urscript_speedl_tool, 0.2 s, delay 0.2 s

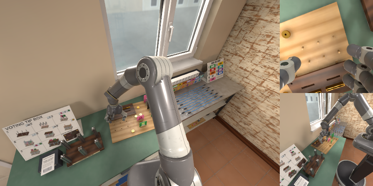R -189 771 492, -5 100 0, -100 -5 4, 75, tips 0 -57 176, 30 43 178, 0 41 178, -30 42 178. Base. Camera 963, 0 70 71, 100 0 0

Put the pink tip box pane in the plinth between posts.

speedl(in_tool([-0.153, -0.086, 0.002, -0.05, -0.05, 0.58]), a=5)
rq_move(186)
set_thumb([0.000, 0.039, 0.000])
set_index([0.000, -0.035, 0.000])
set_middle([0.000, -0.036, 0.000])
set_ring([0.000, -0.035, 0.000])
set_base([0.000, 0.000, 0.00])
